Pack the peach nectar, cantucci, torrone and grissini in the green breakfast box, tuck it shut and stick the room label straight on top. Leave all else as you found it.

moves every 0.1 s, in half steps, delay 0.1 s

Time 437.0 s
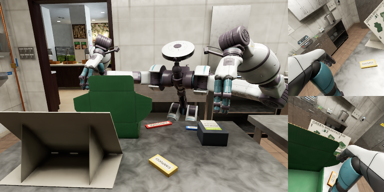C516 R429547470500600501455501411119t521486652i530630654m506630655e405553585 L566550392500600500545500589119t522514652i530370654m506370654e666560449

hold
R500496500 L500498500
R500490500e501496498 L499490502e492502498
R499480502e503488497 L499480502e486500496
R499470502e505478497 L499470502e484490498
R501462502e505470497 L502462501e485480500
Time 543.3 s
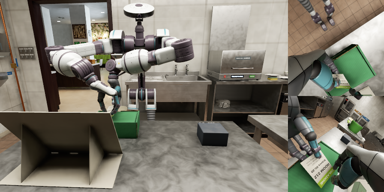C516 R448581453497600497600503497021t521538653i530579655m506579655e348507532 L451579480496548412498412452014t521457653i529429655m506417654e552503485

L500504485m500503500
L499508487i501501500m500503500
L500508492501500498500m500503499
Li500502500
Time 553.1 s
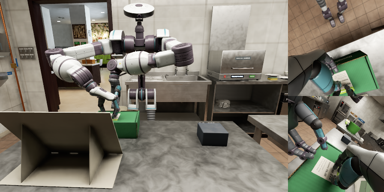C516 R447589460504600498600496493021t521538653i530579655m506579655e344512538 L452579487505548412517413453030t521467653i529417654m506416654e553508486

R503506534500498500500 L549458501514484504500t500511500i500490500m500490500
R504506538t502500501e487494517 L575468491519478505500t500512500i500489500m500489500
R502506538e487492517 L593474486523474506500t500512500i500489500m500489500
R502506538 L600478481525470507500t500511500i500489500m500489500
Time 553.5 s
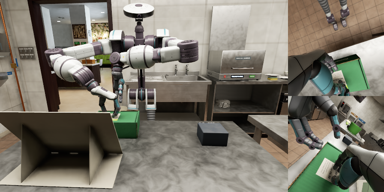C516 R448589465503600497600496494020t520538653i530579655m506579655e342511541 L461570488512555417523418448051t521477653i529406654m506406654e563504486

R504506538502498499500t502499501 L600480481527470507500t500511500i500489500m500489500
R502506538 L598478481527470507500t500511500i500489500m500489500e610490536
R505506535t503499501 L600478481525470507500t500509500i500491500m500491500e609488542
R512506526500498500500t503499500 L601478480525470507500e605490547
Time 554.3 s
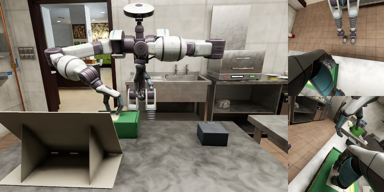C516 R451590475503600498600497496023t523535654i530579655m506579655e340510544 L502562483531581451554442439089t521497653i530387654m506387654e606501503

R502504463 L581484485521478506500
R500504463t498502499 L542492491
R498502462 L509498496502496499500
R496502462t497500500
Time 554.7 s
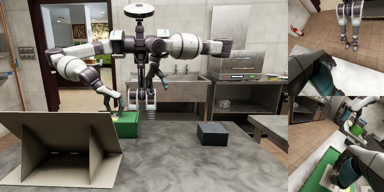C516 R453590469503600498600497496020t525538653i530579655m506579655e343512540 L518559480533589468565453440090t521497653i530387654m506387654e619500512

R496502460t496499501e515500481
R498502462e515498481
R500502463t496498501e515500483
R500504463e515506483
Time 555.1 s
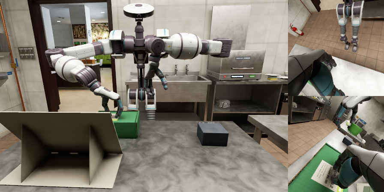C516 R452589462504600498600496496019t523539653i530579655m506579655e346512536 L517559480535588468565453440090t521497653i530387654m506387654e619500512

R498504468t496498500e512504487
hold
R498506491t496497500
hold
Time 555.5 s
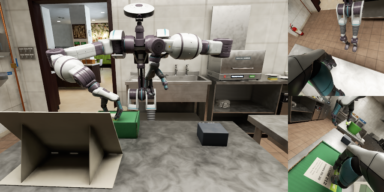C516 R452589456503600498600497496019t521539653i530579655m506579655e348512533 L518559480535588468565453440090t521497653i530387654m506387654e619500512

hold
R498480499t497495501i500501500m499501500
R494454500t497491501i500505500m499505500
R478438504t500490500i500508500m500508500
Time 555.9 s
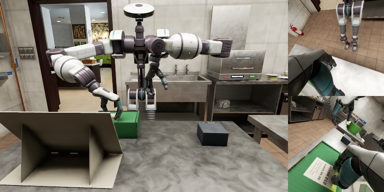C516 R452588456503600498600497496022t520537653i530579655m506579655e348512533 L518559480535588468565453440090t521497653i530387654m506387654e619500512

R458444511t502491500i500510500m500510500
R430456521t503491500i500511500m500511500e458472547
R413460524t502491500i500511500m500511500e451472557
R404464526t501489500i500511500m500511500e449476565
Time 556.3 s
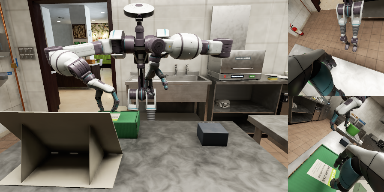C516 R444577458503600497600496496044t520526654i530590655m506590655e343507539 L518559480534588468565453440090t521497653i530387654m506387654e619500512

R403470530t500490500i500510500m500510500e453482566
R401466527e457480567
R402462525e461478566
R403466528e464480563
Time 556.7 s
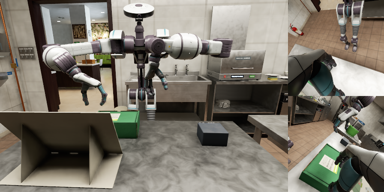C516 R425570464504600497600496496068t521514654i530602655m506602655e333502553 L517559480534588468565453440090t521497653i530387654m506387654e619500512

R408468525e470482558
R440480517
hold
hold
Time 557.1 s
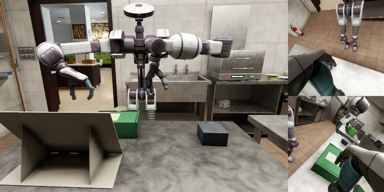C516 R408563469504600497600496496070t521513654i530603655m506603655e327499564 L517559480535588468565453440090t521497653i530387654m506387654e619500512

hold
hold
hold
hold
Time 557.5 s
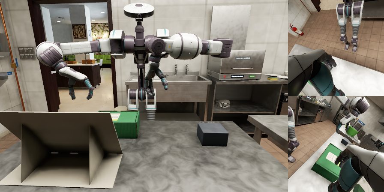C516 R408564469504600498600496496070t521513654i530603655m506603655e327499564 L518559480535588468565453440090t521497653i530387654m506387654e619500512

R498500501
hold
hold
hold
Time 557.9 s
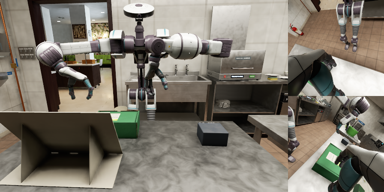C516 R407564469504600498600496496070t521513654i530603655m506603655e327499564 L517559480535588468565453440090t521497653i530387654m506387654e619500512

hold
hold
hold
hold
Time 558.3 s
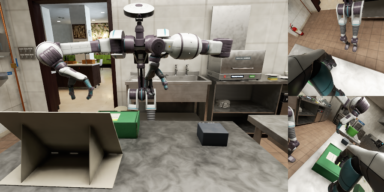C516 R407564469504600498600496496070t521513654i530603655m506603655e327499564 L517559480535588468565453440090t521497653i530387654m506387654e619500512

hold
hold
hold
hold
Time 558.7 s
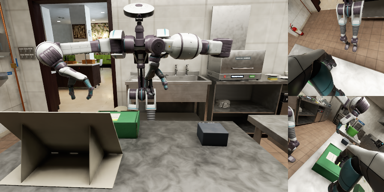C516 R407564469504600498600496496070t521513654i530603655m506603655e327499564 L517559480535588468565453440090t521497653i530387654m506387654e619500512

done
